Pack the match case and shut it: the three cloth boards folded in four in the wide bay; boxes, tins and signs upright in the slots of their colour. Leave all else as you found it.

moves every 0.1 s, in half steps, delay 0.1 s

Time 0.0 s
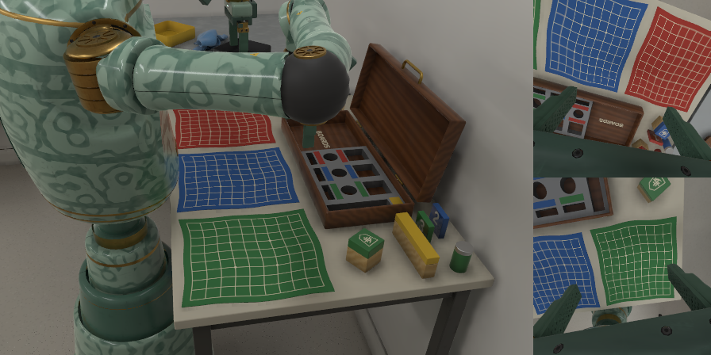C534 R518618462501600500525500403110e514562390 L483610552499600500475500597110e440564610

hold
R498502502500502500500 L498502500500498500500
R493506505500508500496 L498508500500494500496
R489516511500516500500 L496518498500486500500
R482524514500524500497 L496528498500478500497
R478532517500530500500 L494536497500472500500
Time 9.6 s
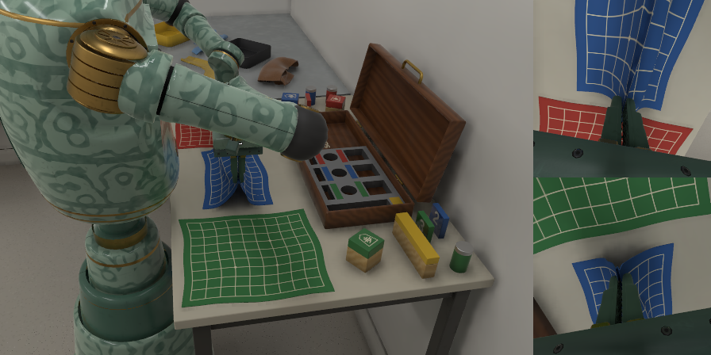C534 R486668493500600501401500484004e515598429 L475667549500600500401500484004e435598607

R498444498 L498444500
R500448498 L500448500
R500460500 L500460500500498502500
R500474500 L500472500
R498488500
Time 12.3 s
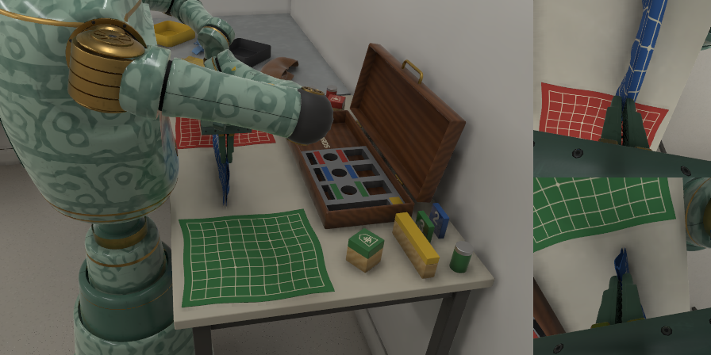C534 R479655492498600500401498483004e517593431 L469654548498600499401498483004e433591610

R532526504499500510500 L529528506499500510500
R531528506499500510500 L531528506499500510500
R531528506499500510500 L533526506499500510500
R533528506499500510500 L533526506499500510500
R533526506499500510500 L533528506499500510500
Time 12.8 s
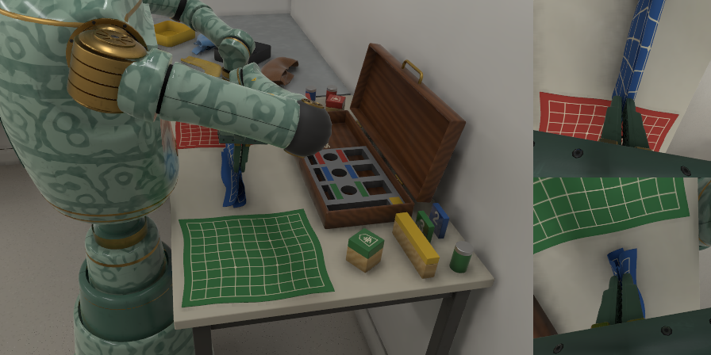C534 R487662493489599498402489484004e516596427 L477661549488599498402488483004e439595607

R533528506499500510500 L533528506499500508500
R533526506499500508500 L531526506499500508500
R533526506499500508500 L531526506499500508500
R533526506499500510500 L533528506499500510500
R533528506499500510500 L533528506497500510500
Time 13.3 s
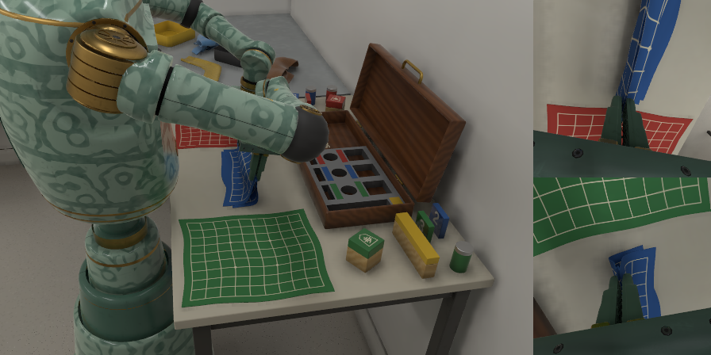C534 R497671495479598496404479484004e515600427 L487670551479598497404479484004e448599601

R533528506499500510500 L533526506497500508500
R533526508499500508500 L534526504499500508500
R531524508499500508500 L534526504499500508500
R531526506499500510500 L533526506499500510500
R531526506499500510500 L531524506499500508500
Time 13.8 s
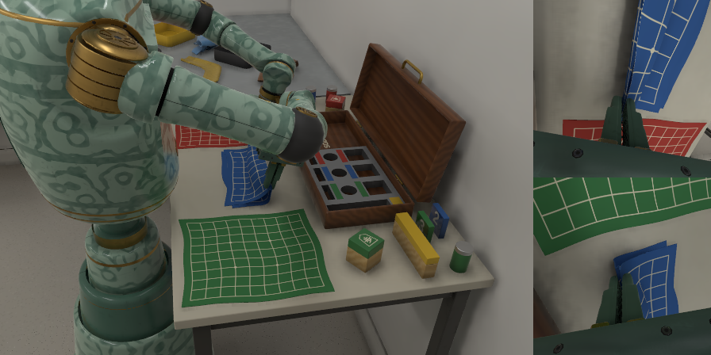C534 R505677496472596495405471484004e514602431 L495676552472596495406471484004e454601596

R531524506499500508500 L529522506499500508500
R524518505 L524518505
R514510502500500502500 L514510502500500502500
R506504501 L506504501
hold
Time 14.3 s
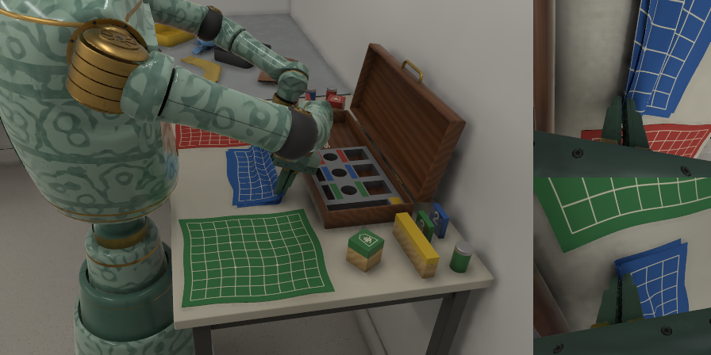C534 R511682497467594494407466484004e512604436 L501681553466594494407466484004e461603590

hold
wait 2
R498500500500502500514 L498500500500500502515
R500500500500502500509 L500500500500500502509
R500498500
hold
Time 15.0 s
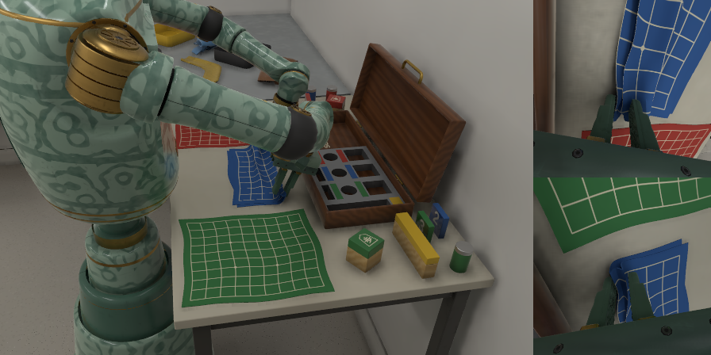C534 R511682497467594494407466485018e512604436 L501681553466594494408465484019e461603589

L498498498500500500497
hold
R502496500500500500519 L502494500500500500521
R508488501 L508488503
R518476504500498500508 L518476504500500500523
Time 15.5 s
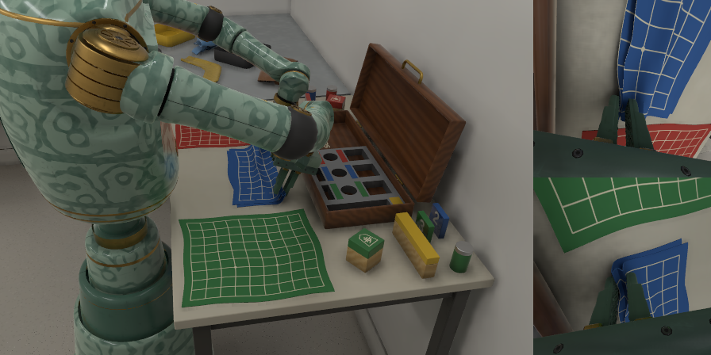C534 R512682497467594494407466485027e512604436 L501681553466594494408465485012e461603589

R526466505 L526466503
R526460505502500496504 L526460503501500494504
R520460503504500486500 L520460503504500484500
R512460500505500476505 L512460504505500476505
R506462501504500470500 L506460501506500472500
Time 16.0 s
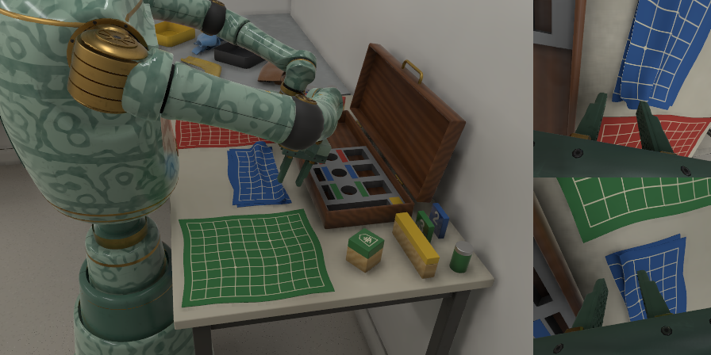C534 R517674498471595495406470484039e514598436 L507673554470595495406470484039e463598590

R504462499504502470505 L504460501506500471505
R504462499506500471500 L504462501504500468500
R502470498505500474500e508482483 L504468501503500474500
R500478500502500482500e503492490 L502478500502500482500
R500488500501500490500 L502488500501500490500
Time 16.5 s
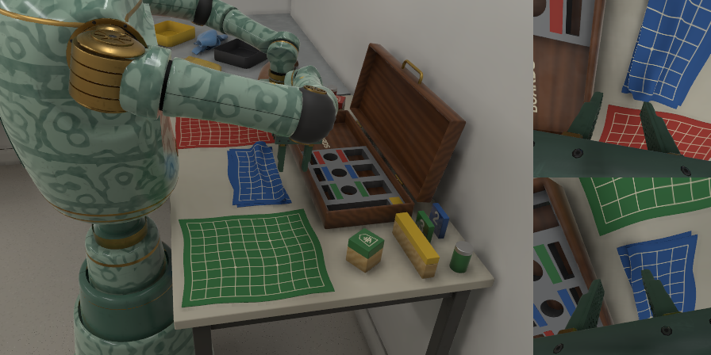C534 R519664498496600500401496483049e518591429 L508663555496600499401495483049e455594598

R502494500
R500498500500500500504 L500498498500500500504
hold
L498498500500500500497
hold
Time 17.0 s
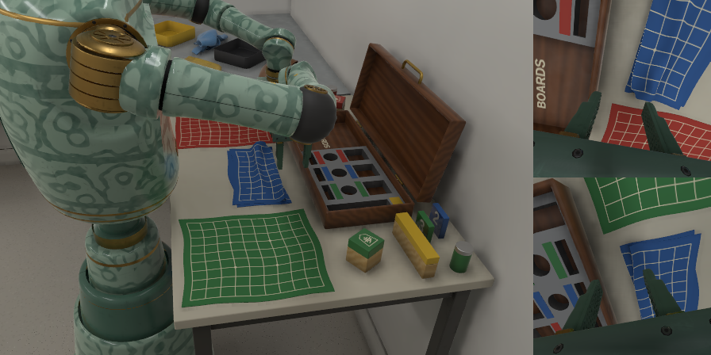C534 R519663499500600500401500484053e518591429 L509661554500600500401500483053e454594599

hold
hold
R500498488500500500503 L499500496500496500500
R497494473500500500496 L495500493500490500500
R494490453 L490500487500480500500
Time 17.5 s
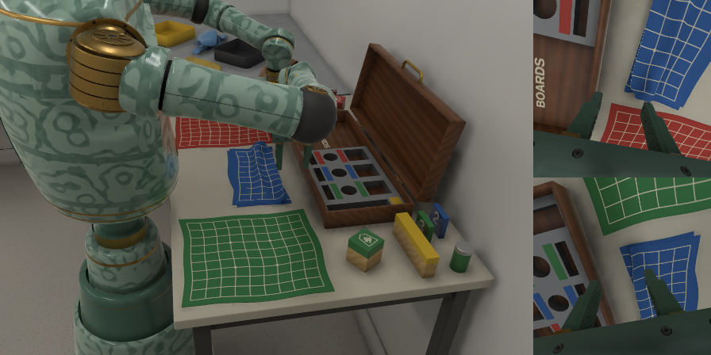C534 R519662496500600500401500484049e518591426 L508662554500600500402500480050e454594599

R490488436 L486502482500474500500
R488486424 L484502480500468500500e497520494
R486486420498500500500 L484502480500466500500
R486486420 L484500480500466500500
R486486420498500500503 L484500480500466500500
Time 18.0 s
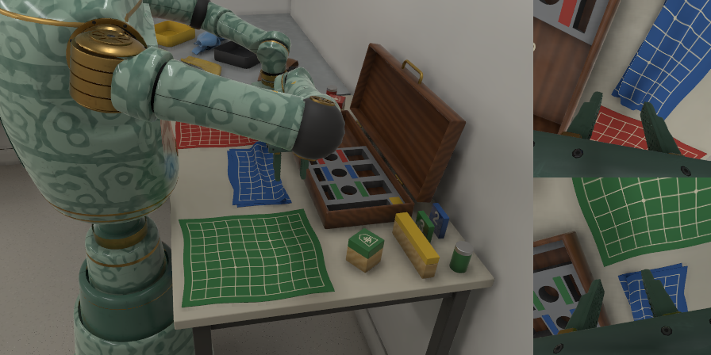C534 R516659480500600500401500483049e518588412 L505662550500600500410500457050e453597599

R488486418 L484502480500466500500
R488486418500500500494 L485502478500466500500
R486486420 L485502478500466500500
R486486420 L483502478500466500500
R488486422498500502500 L484502480500468500500
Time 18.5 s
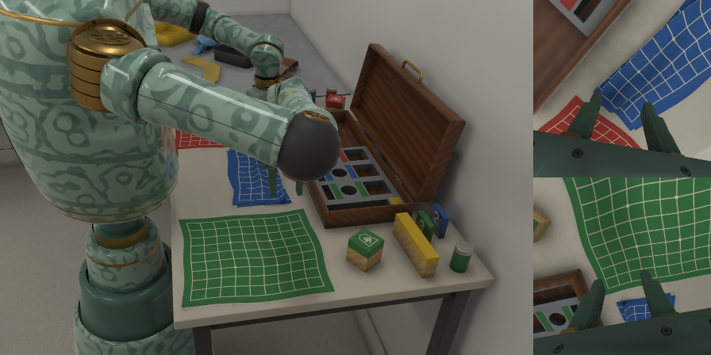C534 R512655459501600501401501483046e514584391 L501663544500600500427500431050e452601597

R487486426 L485504478500468500500
R486490436 L487506476500466500500e507504493
R487492444498500500503 L487510476500466500500e511500493
R486494452 L489514476500466500500e509506491
R485496458500500500496 L489516474500466500500e507510489
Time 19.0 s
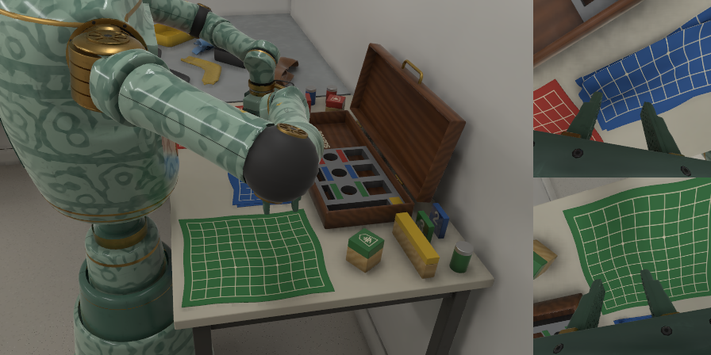C534 R509653442501600500401501483049e505580374 L498664538500600500452500413050e453603595

R487496460 L487516474500466500500e509508489
R485496460 L487516472500466500500e511504489
R485496460 L489518472500466500500e511504489
R487496460 L491516475498466498500e512504487
R487496460 L489516474498468500500e512504487
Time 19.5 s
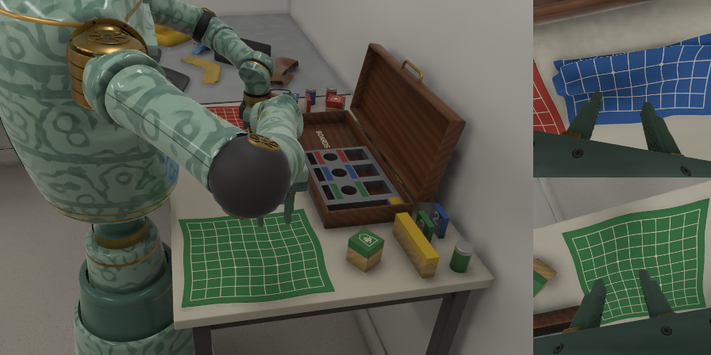C534 R505652431501600500401501483043e496578363 L495669532500600500481500402050e456605592

R487496462498500502503 L489516474500468500500e512504487
R487496462 L489516474500468500500e514504486
R487496464500500500497 L489516476500470500500e512504487
R489496472 L492510483500476500500e509500491
R492496483 L494506487500484500500e507498493
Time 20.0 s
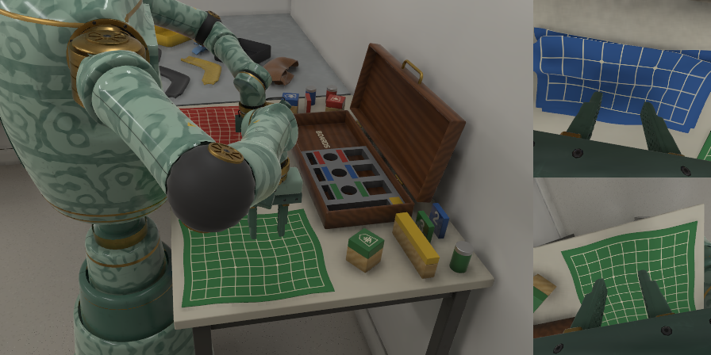C534 R502651422500600500401500483041e486576355 L492673525500600500509500400050e459606589

R497498492 Le504498499
hold
R500500500
hold
hold
hold
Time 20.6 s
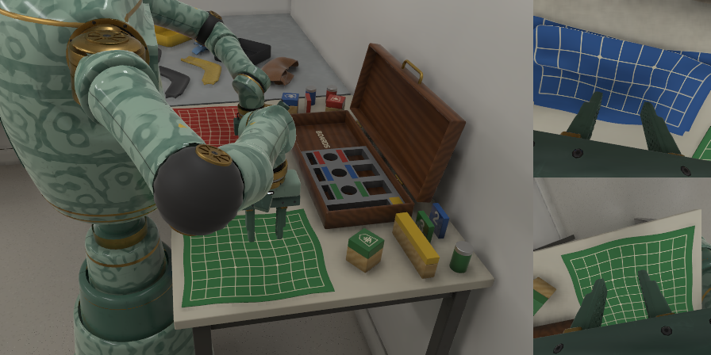C534 R501650420500600500401500483041e483575353 L492674524500600500514500401050e460606588

L500504500
L498510502
L496516503
L494522503
L494528503
L494530503
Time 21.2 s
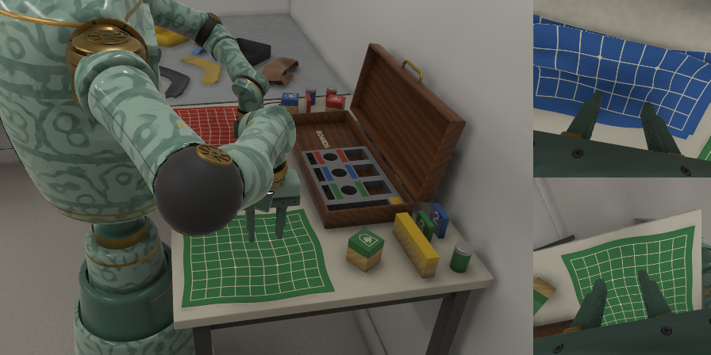C534 R501650420500600500401500483041e483575353 L491678525499600500514500401050e459608587

L496528501
L496526501
L498520502
L498512500
L500506500
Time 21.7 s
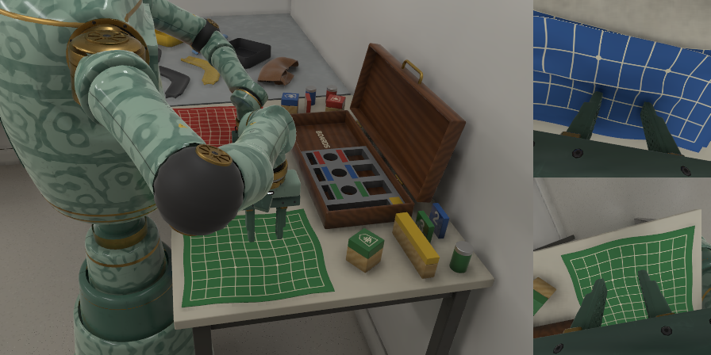C534 R501650420500600500401500483041e483575353 L490684525500600500514500401050e457611587

hold
hold
L500502500
L500504500500500500492e504494501
Le506494501
hold
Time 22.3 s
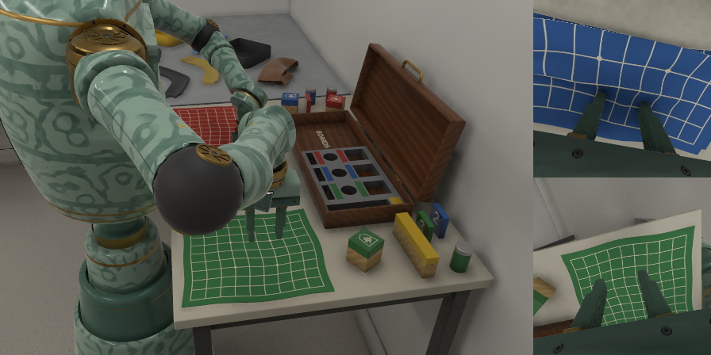C534 R501650420500600500401500483041e483575353 L490685525500600500514500401042e458611587

hold
hold
L500504500500500500494
hold
hold
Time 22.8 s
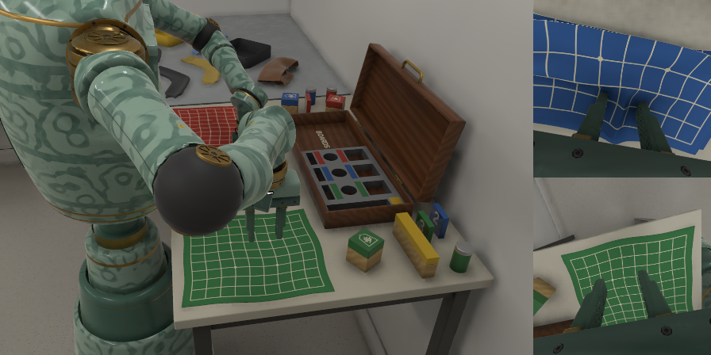C534 R501650420500600500401500483041e483575353 L490685525500600500514500401037e458610587

hold
L500504502500500498493
hold
L498504500500500500500
hold
L500504500500500500493
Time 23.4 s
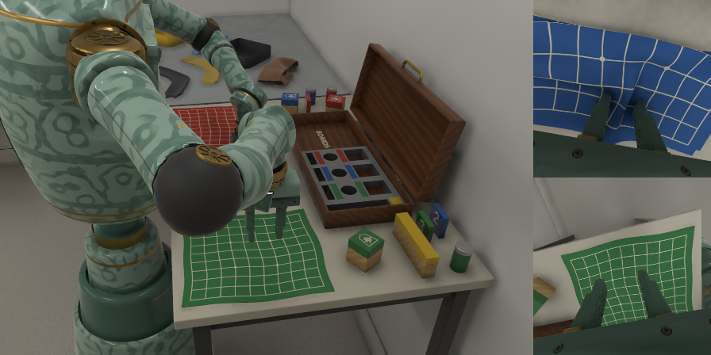C534 R501650420500600500401500483041e483575353 L490685525500600500514500401030e458610587

hold
hold
hold
L498504500500500500494
hold
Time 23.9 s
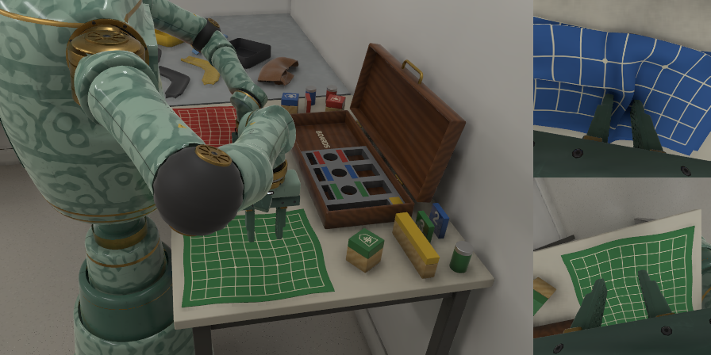C534 R501650420500600500401500483041e483575353 L490685525500600500514500401018e458610587

hold
hold
L498504502500500500493
hold
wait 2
L500504500500500500496
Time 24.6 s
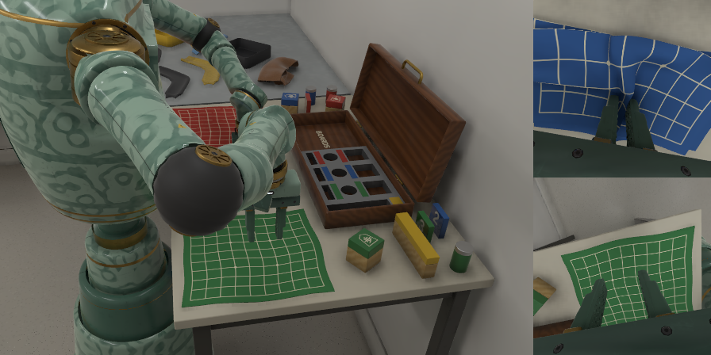C534 R501650420500600500401500483041e483575353 L490685525500600500514500401012e458610587

hold
hold
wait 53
L498496500
L498486500
L500472500500500500495
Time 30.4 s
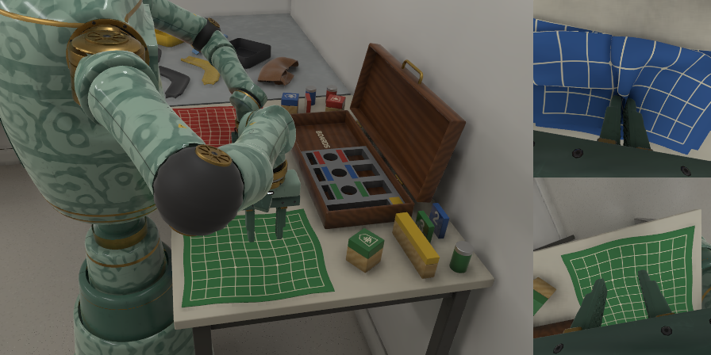C534 R501650420500600500401500483041e483575353 L490684525500600500514500401006e458610587

L500458500
L500450500
L500448500
L500448500
L500448502
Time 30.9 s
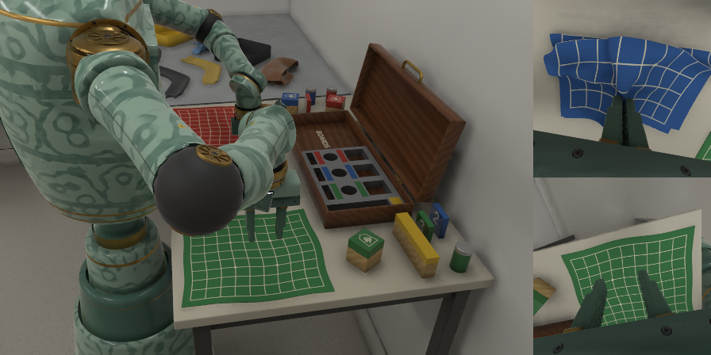C534 R501650420500600500401500483041e483575353 L490673525501600500514500401003e460605589

L501448504
L501448504
L503448504
L503448506
L503450506
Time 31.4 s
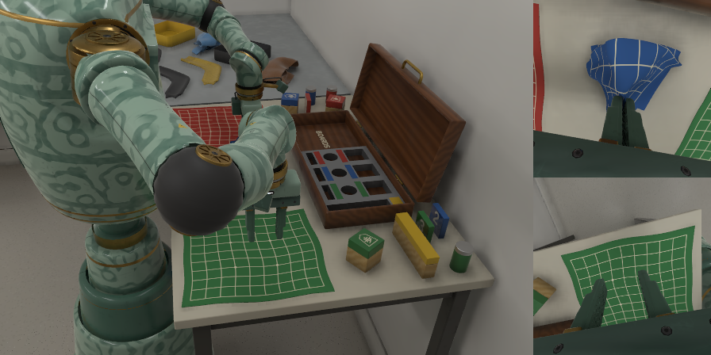C534 R501650420500600500401500483041e483575353 L491659526500600500513500401003e462598592

L503454506
L503464504
L501478504
L500490502
hold
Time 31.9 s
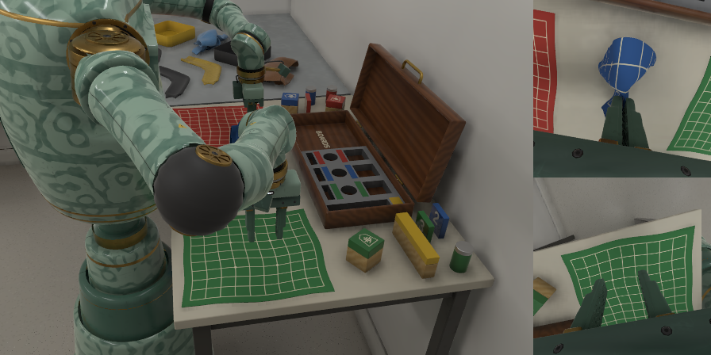C534 R501650420500600500401500483041e483575353 L492650528500600500513500401003e463592593

hold
hold
hold
hold
hold
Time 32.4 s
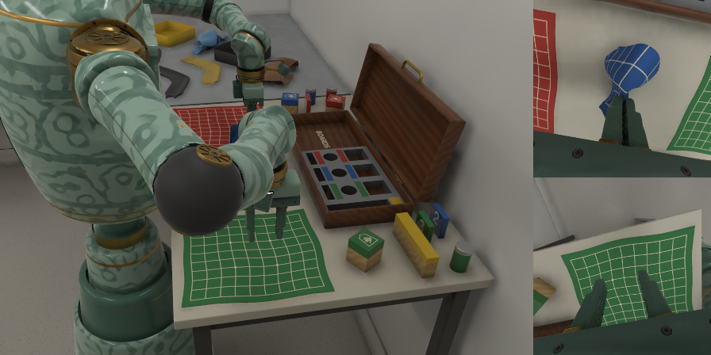C534 R501650420500600500401500483041e483575353 L492650528500600500514500401003e463592593

hold
hold
hold
hold
hold
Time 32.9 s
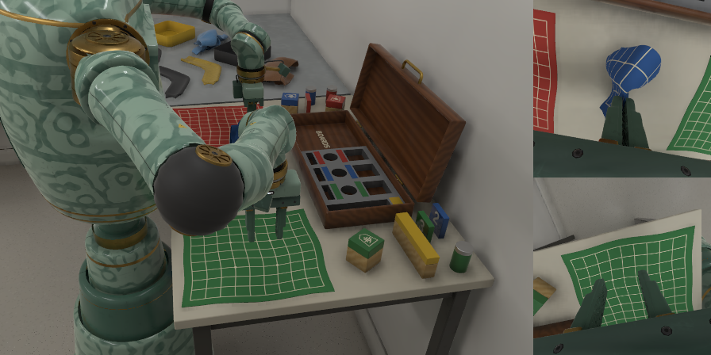C534 R501650420500600500401500483041e483575353 L492650528500600500513500401003e463592593

hold
hold
hold
hold
hold
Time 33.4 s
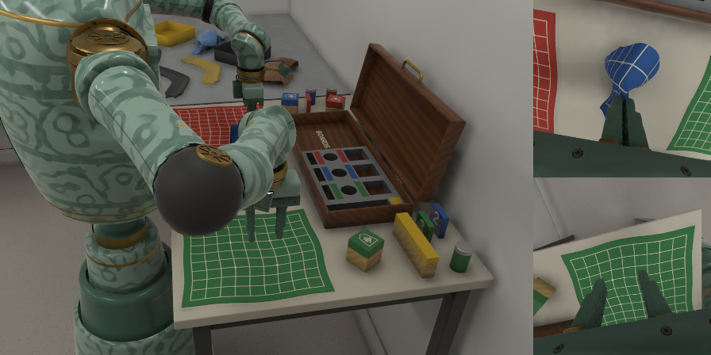C534 R501650420500600500401500483041e483575353 L492650528500600500513500401003e463592593

hold
hold
hold
hold
hold
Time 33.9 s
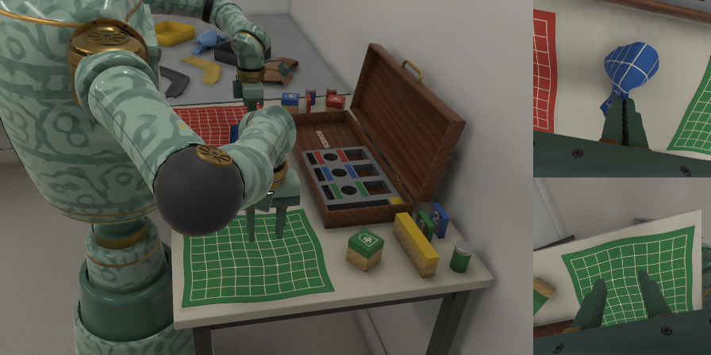C534 R501650420500600500401500483041e483575353 L492650528500600500513500401003e463592593

hold
hold
hold
hold
hold
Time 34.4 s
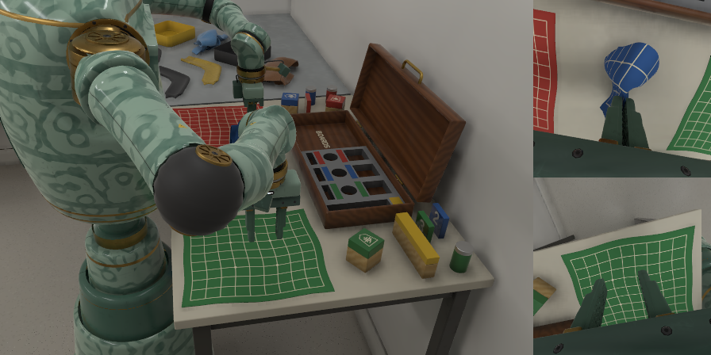C534 R501650420500600500401500483041e483575353 L492650528500600500514500401003e463592593

hold
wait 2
L501488504
L505476507
L512456514
L518442520
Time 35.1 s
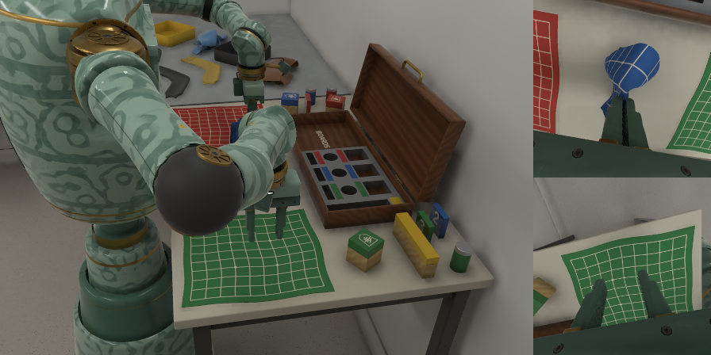C534 R501650420500600500401500483041e483575353 L492648528500600500514500401003e463590594

L522440531
L529450540500498502500
L536466549
L543482558500498500500
L546490562500496498500
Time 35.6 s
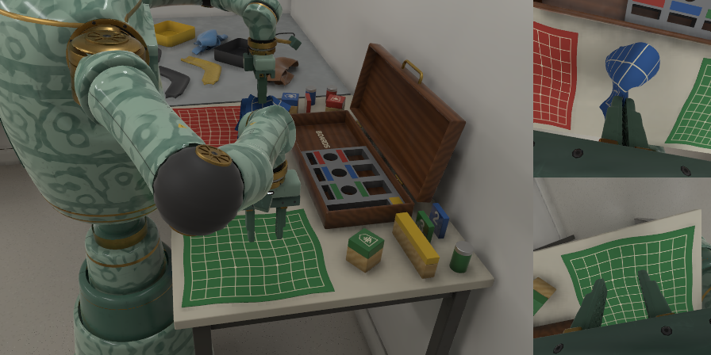C534 R501650420500600500401500483041e483575353 L499635537499600500514500401003e461581598

L548494565
L548494563500498500500
L550494565502498500500
L548494565502496500500
L548494563
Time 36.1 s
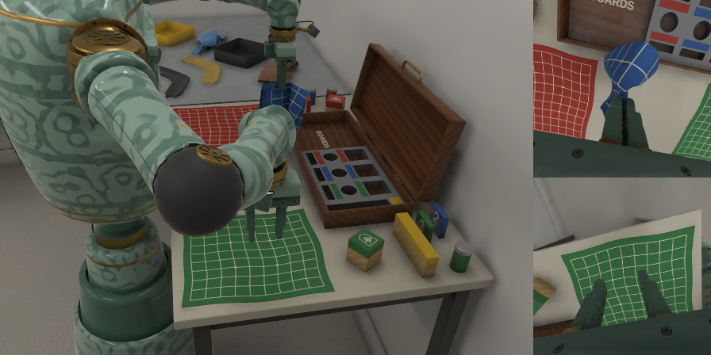C534 R501650420500600500401500483041e483575353 L512634553499600499517500401003e458578601

L550496563500498498500
L553500561
L555504560
L555506558
L555506556
